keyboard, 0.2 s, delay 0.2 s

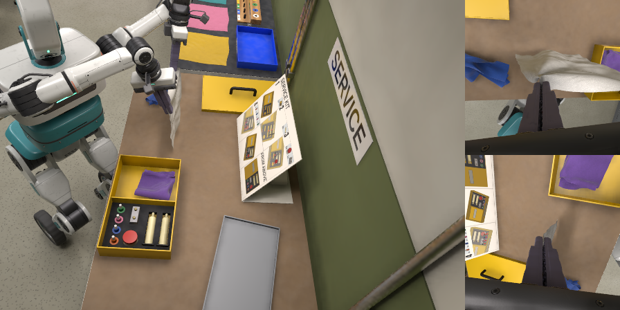R -101 873 894, 28 95 14, -96 28 2, 2. L -104 847 1086, -8 99 -15, 21 -13 -97, 2. Base. Camera 1131, 10 77 63, 99 -13 0

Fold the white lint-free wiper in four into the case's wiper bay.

R> a1 s1 x2 L> d1 s2 e1 x2 B 0 0 0.4
